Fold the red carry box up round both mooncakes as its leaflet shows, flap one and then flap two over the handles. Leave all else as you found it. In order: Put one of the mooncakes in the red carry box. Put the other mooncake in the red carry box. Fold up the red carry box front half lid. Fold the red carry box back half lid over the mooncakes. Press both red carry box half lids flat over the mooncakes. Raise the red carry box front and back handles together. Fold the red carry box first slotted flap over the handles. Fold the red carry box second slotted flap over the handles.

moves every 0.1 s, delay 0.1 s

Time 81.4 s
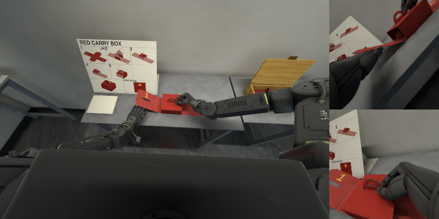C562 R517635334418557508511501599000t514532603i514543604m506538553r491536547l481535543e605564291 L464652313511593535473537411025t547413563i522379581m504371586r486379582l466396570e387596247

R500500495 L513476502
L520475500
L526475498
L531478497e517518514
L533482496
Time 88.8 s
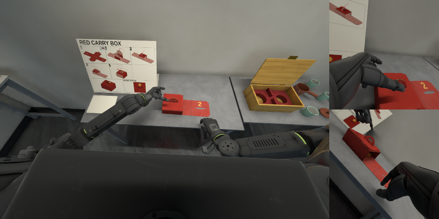C562 R550642301492593537482463591004t513527605i513551605m506537562r491534555l482533550e622569264 L499624335581558506507500400052t524501606i513409603m505463568r491466563l479467560e406609262

L501500499t495497500i499503501l502500496
L506506499t497495501i499505502
L512512498500501499500
L514516498i500504501
L514516498500501500500t500499500i500505500
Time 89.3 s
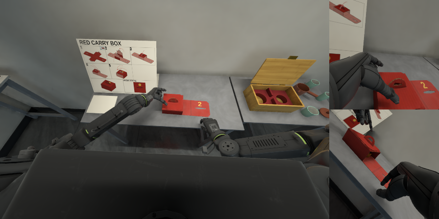C562 R550642301492593537482463591004t513527605i513551605m506537562r491534555l482533550e622569264 L501627335582557506507500400052t512505605i512415605m505464563r491466556l482467550e409611262

L511515498e510506501
L509513498i500504500
L505508498t500498499i500505500
L502504499t500498499i500505500
Lt500496500i500504500
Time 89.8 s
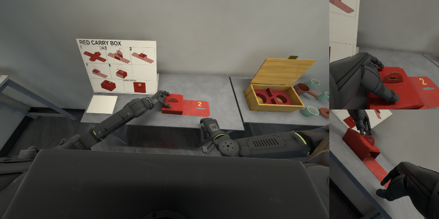C562 R550642301492593537482463591004t513527605i513551605m506537562r491534555l482533550e622569264 L505632334582558505506500400047t513503605i513422605m505464563r491466556l482467550e412613262

Lt500495500i500505500
Lt500495500i500505500
Lt500496500i500505500
Lt500496500i500505500
Ri500502500 Lt500496500i500505500
